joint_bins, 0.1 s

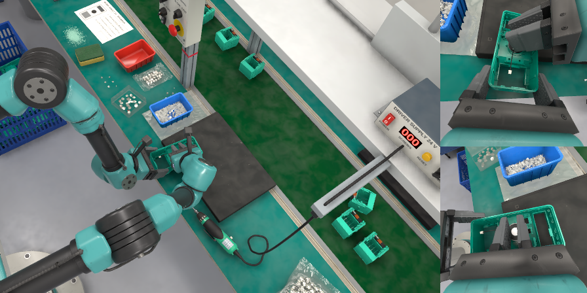R joints -5 68 81 -123 -41 -131, 745 79 58, 3 81 -59, 100 -4 0, 15. L joints -17 59 110 33 -50 150, 669 75 36, 84 0 -54, 1 -100 1, 77. Camera 406 -511 1283, 34 38 -86, 87 -47 13

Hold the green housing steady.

128 129 128 128 128 128 27 128 128 128 128 128 128 201
